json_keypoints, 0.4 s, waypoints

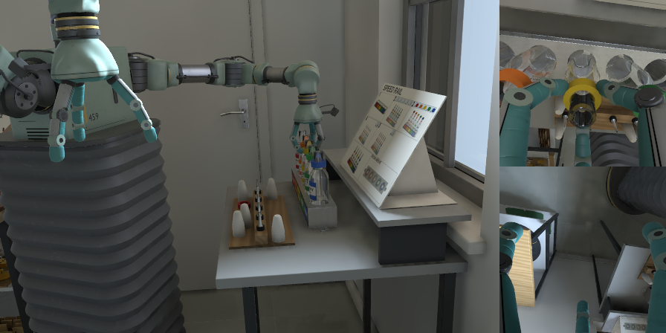R 378 -358 400, 0 0 -100, 0 100 0, 142, tips 0 -82 147, 71 41 147, -71 41 147. L 529 458 190, 1 0 -100, 84 -54 1, 38, tips 0 26 146, 23 -14 146, -24 -14 146. Base. Camera 828 -875 516, -35 90 -27, 94 34 -7
{"right": {"points": [377.6, -358.6, 520.0, 377.5, -439.4, 399.8, 377.5, -277.3, 400.2], "thumb": [0.0, -81.8, 146.7], "index": [70.7, 40.8, 146.7], "middle": [-70.7, 40.8, 146.7]}, "left": {"points": [527.9, 458.5, 309.9, 552.8, 442.4, 190.1, 504.3, 473.7, 189.7], "thumb": [0.0, 26.2, 146.3], "index": [23.5, -13.7, 146.2], "middle": [-23.5, -13.6, 146.1]}, "base": [0.0, 0.0, 0.000]}

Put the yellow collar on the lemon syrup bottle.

{"right": {"points": [377.7, -358.2, 520.1, 377.7, -439.0, 399.9, 377.7, -276.9, 400.2]}, "left": {"points": [528.0, 458.8, 307.4, 555.5, 440.8, 187.6, 501.2, 476.0, 187.3], "thumb": [0.0, 30.8, 146.3], "index": [26.9, -15.8, 146.3], "middle": [-26.8, -15.6, 146.2]}, "base": [0.1, -0.1, 0.000]}
